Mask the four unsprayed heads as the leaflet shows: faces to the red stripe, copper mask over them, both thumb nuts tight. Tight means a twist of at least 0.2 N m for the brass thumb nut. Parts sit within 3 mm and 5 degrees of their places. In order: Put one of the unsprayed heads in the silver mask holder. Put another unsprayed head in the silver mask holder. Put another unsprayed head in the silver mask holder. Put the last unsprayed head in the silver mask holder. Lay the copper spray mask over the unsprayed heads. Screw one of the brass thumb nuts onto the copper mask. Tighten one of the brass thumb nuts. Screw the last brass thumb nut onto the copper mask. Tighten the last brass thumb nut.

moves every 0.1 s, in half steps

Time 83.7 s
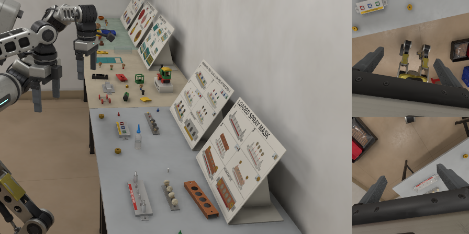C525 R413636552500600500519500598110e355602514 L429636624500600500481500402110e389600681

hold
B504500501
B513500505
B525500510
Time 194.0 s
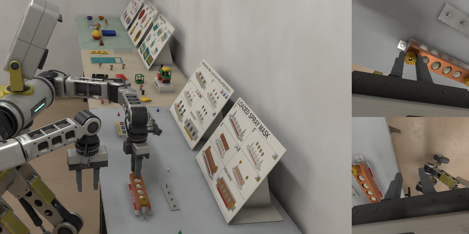C525 R448690521500600500406500467036e391647479 L480706573499600500534500406025e457657641

L503498501499608498500
L503498501499608498500
L503498501499608498500
L503498501499608498500
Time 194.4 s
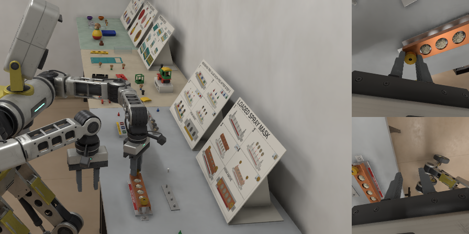C525 R448690521500600500406500467036e391647479 L480706573500600500463500407025e457657641

L502498499500606500500
L502498499500600500500
L502498499499562498500
L503498501500522500500
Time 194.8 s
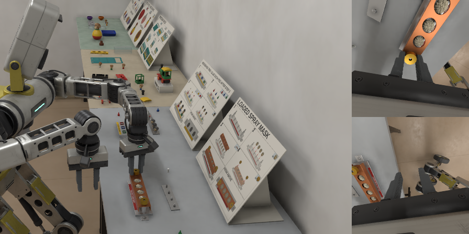C525 R448690521500600500406500467036e391647479 L480706573500600500413500451025e457657641

hold
hold
L502498499499498498510
L502500499499490498507
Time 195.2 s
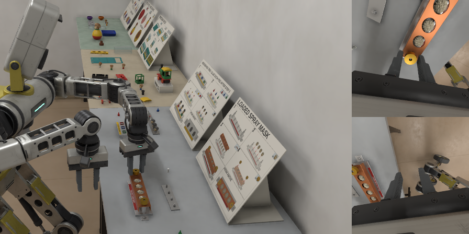C525 R448690521500600500406500467036e391647479 L481706573500600500413500451033e457657641

L500500500498454501500
L500500500498414501500
L500500500500396500500
L500500500500392500500
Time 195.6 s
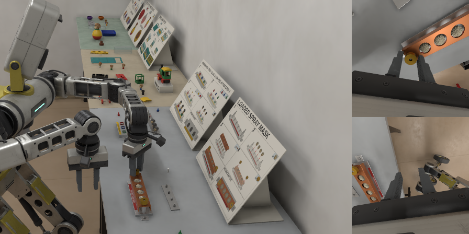C525 R448690521500600500406500467036e391647479 L481706573500600500460500409032e457657641

L500500500501392502500
L500500500501392502500
L500500500500392500500
L498500501500394500500
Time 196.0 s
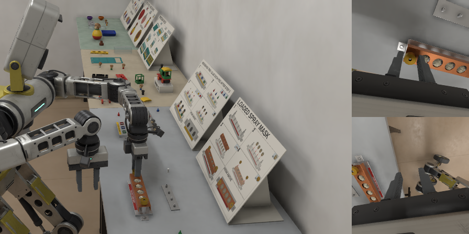C525 R448690521500600500406500467036e391647479 L481706573500600500540500408032e457657641

L500500500500394500500
L500500500500392500500
L500500500500392500500
L500500500500392500500
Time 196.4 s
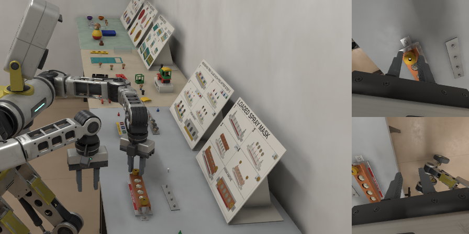C525 R448690521500600500406500467036e391647479 L481706573500600500594500467032e457656641

L500500500500392500500
L499500498500392500500
L500500500500394500500
L500500500500394500500
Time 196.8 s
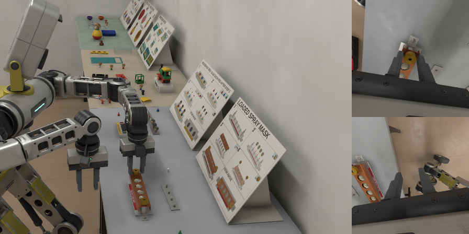C525 R448690521500600500406500467036e391647479 L481706573500600500589500546032e457656641

L500500500500392500500
L500500500500392500500
L500500500500392500500e500506500
L500500500500392500500
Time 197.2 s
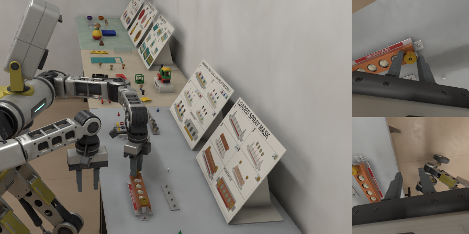C525 R448690521500600500406500467036e391647479 L481706573500600500526500597032e457656641

L500500500500392500500
L500500500500392500500
L500500500500394500500
L500500500500394500500
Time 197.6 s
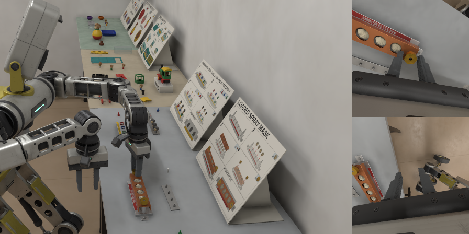C525 R448690521500600500406500467036e391647479 L481706573500600500456500590032e457656641

L500500500500392500500
L500500500500392500500
L500500500500392500500
L500500500498400501500
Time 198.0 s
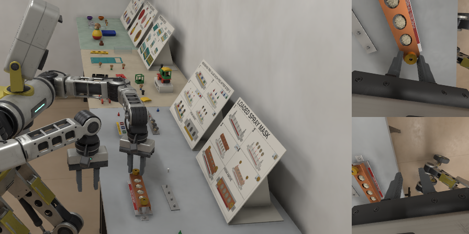C525 R448690521500600500406500467036e391647479 L481706573500600500402500519032e457656641

L500500500498438501500
L500500500501486502469
L500500500500542500500
L500500500500588500500
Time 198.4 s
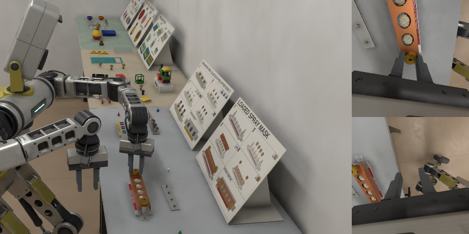C525 R448690521500600500406500467036e391647479 L480706573500600499403500525025e457656641

L503500501499606498500
L503500501499608498500
L503500501499608498500
L503500501499608498500
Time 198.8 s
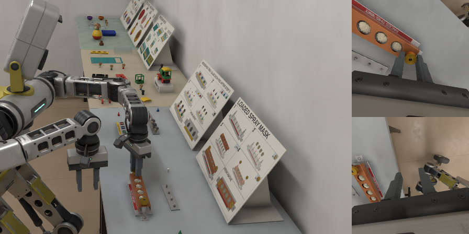C525 R448690521500600500406500467036e391647479 L480706573499600500453500588025e457656641

L503500501499608498500
L503500501499606498500
L503500501499606498500
L502500499499608498500
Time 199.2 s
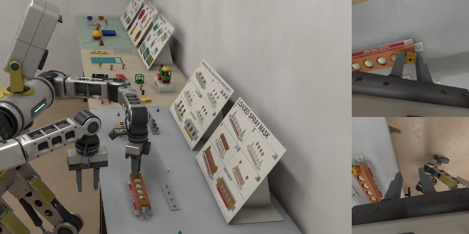C525 R448690521500600500406500467036e391647479 L480706573499600500532500595025e457656641

L502500499499608498500
L503500501499608498500
L503500501499608498500
L502500499499608498500
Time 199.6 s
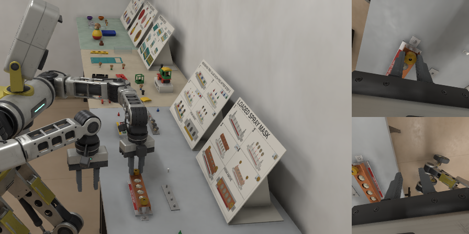C525 R448690521500600500406500467036e391647479 L480706573500600500591500541025e457657641

L502500499499608498500
L502500499499608498500
L502500499500606500500
L502500499500606500500
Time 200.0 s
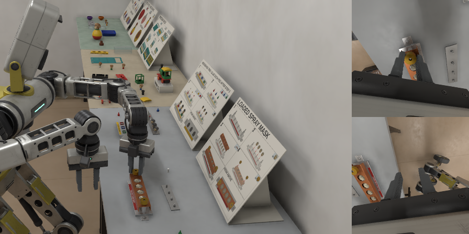C525 R448690521500600500406500467036e391647479 L480706573500600500592500461025e457657641

L502500499498608501500
L502500499498608501500
L502500499499608498500
L502500499499608498500
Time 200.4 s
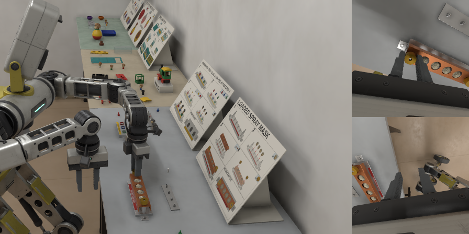C525 R448690521500600500406500467036e391647479 L480706573500600500534500406025e457657641

L502500499499608498500
L502500499500608500500
L500500500500608500500
L500500500500608500500
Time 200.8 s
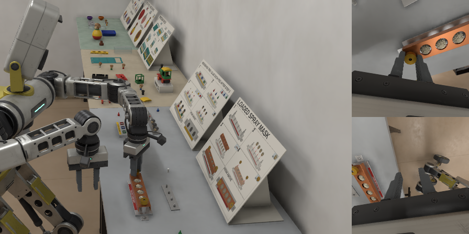C525 R448690521500600500406500467036e391647479 L480706573500600500454500411025e457657641

L500500500500608500500
L502500499500600500500
L503500501500562500500
hold
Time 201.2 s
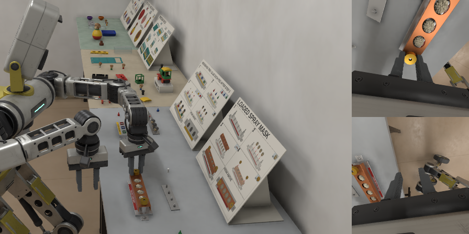C525 R448690521500600500406500467036e391647479 L480706573500600500413500451025e457657641

hold
hold
L500500500498500501510
L500500500498500501507
hold
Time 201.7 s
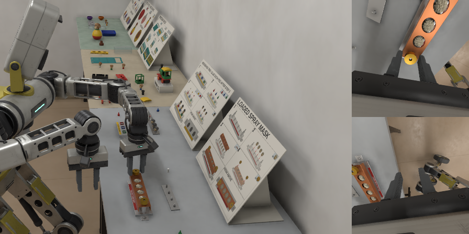C525 R448690521500600500406500467036e391647479 L480706573500600500412500452032e457657641

L500500500
L500500500500474500500
L500500500500430500500
L500500500500402500500
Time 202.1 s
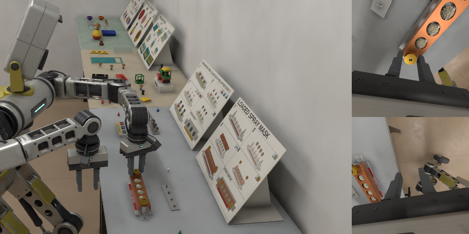C525 R448690521500600500406500467036e391647479 L480706573500600499427499432032e457657641

L500500500500394500500
L500500500500392500500
L500500500500392500500
L500500500501394502500
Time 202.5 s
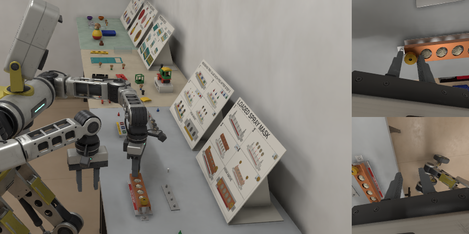C525 R448690521500600500406500467036e391647479 L480706573500600500500500400032e457657641

L500500500501394502500
L500500500500392500500
L500500500500392500500
L500500500500392500500
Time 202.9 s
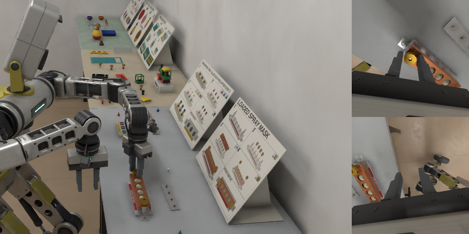C525 R448690521500600500406500467036e391647479 L481706573500600500573500432032e457657641

L500500500500392500500
L500500500500392500500
L500500500500392500500
L500500500500394500500
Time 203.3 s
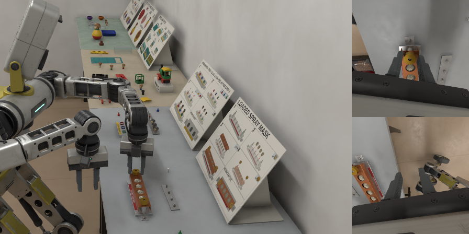C525 R448690521500600500406500467036e391647479 L481706573500600500600500508032e457656641

L500500500500394500500
L500500500500392500500
L500500500500392500500
L500500500500392500500
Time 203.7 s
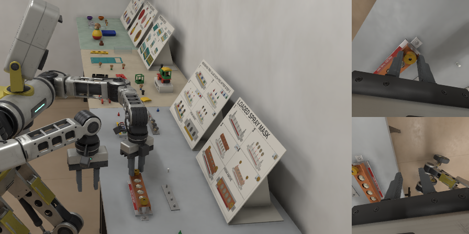C525 R448690521500600500406500467036e391647479 L481706573500600500563500578032e457656641

L500500500500392500500e500506504
L500500500500394500500
L500500500500394500500
L500500500500392500500
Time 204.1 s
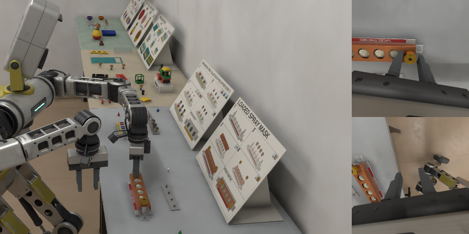C525 R448690521500600500406500467036e391647479 L481706573500600500486500599032e457657641

L500500500500392500500
L500500500500392500500
L500500500498392501500
L500500500499392503500
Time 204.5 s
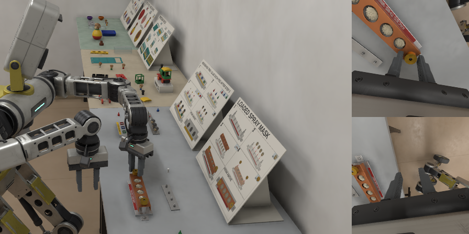C525 R448690521500600500406500467036e391647479 L481706573501600499418501557032e457656641

L500500500501392502500
L500500500500418500500
L500500500500462500500
L500502500500514500469
